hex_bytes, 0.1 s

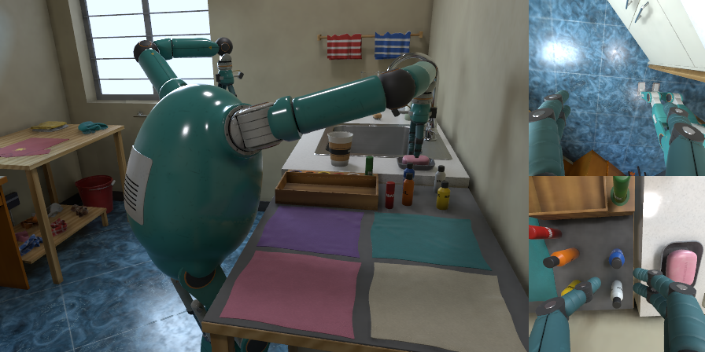R 457 387 1236, -1 100 0, 24 0 97, 45, tips 0 -31 145, 12 30 147, -12 30 146. L -164 318 1719, 0 100 0, 54 0 -84, 126, tips 0 75 145, 12 -74 147, -12 -74 147. Base. Camera 524, -1 35 94, 100 4 0

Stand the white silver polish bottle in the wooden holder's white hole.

7347F0822800800800A5D800800800800800800800800800800800800800800800000800800800800800800800800800800800800
